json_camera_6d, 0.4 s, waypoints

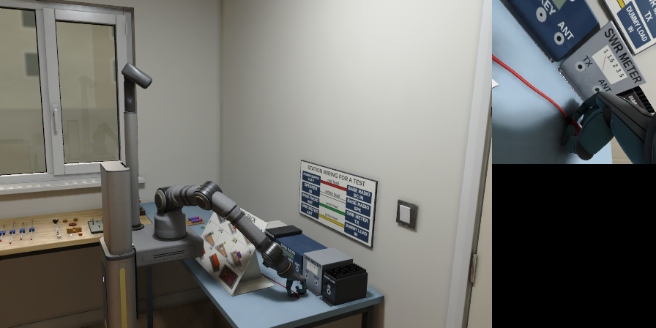R 193 501 1522, 3 100 7, 93 -5 37, 3, tips 15 27 90, 16 47 91, 6 37 59. Base. Camera 760, 2 -98 -18
{"arm": {"position": [0.193, 0.501, 1.522], "rotation": [-0.373, -0.055, 0.926, 0.927, -0.052, 0.371], "gripper": 0.003, "thumb": [0.015, 0.027, 0.090], "index": [0.016, 0.047, 0.091], "middle": [0.006, 0.037, 0.059]}, "base": [0.000, 0.000, 0.000]}

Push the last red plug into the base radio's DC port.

{"arm": {"position": [0.205, 0.461, 1.510], "rotation": [-0.382, -0.049, 0.923, 0.924, -0.043, 0.380], "gripper": 0.000, "thumb": [0.016, 0.035, 0.087], "index": [0.017, 0.040, 0.088], "middle": [0.006, 0.037, 0.055]}, "base": [0.000, 0.000, 0.000]}
